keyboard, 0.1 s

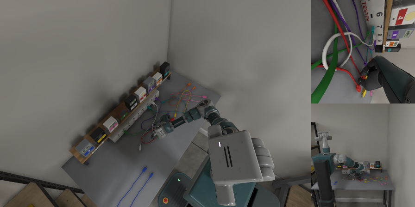R 108 1105 558, 63 72 29, -41 -1 91, 0, tips 15 35 124, 16 57 124, 6 43 74, -10 40 66, -22 39 60. Base. Camera 1119, 0 83 55, 100 0 0

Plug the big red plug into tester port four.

> z6 index 0 1 1
